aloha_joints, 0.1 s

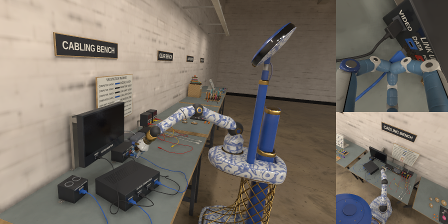R joints -27 60 15 62 124 -39 -45, 707 335 43, 60 -2 -80, 34 -90 27, 0, tips 0 -10 133, 4 2 131, -8 5 133. Torso joints 529. Base. Camera 97 1527 702, 30 -92 -24, -95 -32 6
[-0.464, 1.044, 0.269, 1.087, 2.157, -0.687, -0.791, 0.00, 0.000, -0.010, 0.133, 0.004, 0.002, 0.131, -0.008, 0.005, 0.133, 0.529, 0.000, 0.000, 0.000]

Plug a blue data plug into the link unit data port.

[-0.465, 1.016, 0.231, 1.159, 2.111, -0.582, -0.699, 0.07, 0.000, 0.007, 0.119, -0.014, -0.008, 0.112, 0.014, -0.008, 0.111, 0.529, 0.000, 0.000, 0.000]
